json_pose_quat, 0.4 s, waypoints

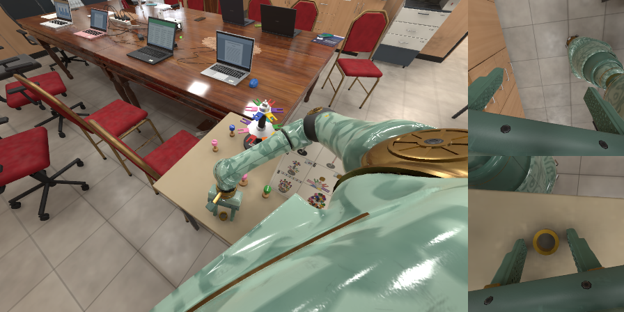R 293 -134 795, -20 27 -94, 80 60 0, 55. L 169 502 1313, 0 0 -100, 0 -100 0, 110. Base. Head -37 53. Camera 107 -44 1422, 49 -36 -79, -60 -80 0
{"right": {"position": [0.293, -0.134, 0.795], "rotation": [0.153, -0.441, -0.881, -0.077], "gripper": 0.055}, "left": {"position": [0.169, 0.502, 1.313], "rotation": [0.000, 1.000, 0.000, 0.000], "gripper": 0.110}, "base": [0.000, 0.000, 0.000], "head": [-0.638, 0.919]}

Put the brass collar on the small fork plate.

{"right": {"position": [0.292, -0.134, 0.795], "rotation": [0.153, -0.441, -0.881, -0.078], "gripper": 0.021}, "left": {"position": [0.170, 0.502, 1.313]}}
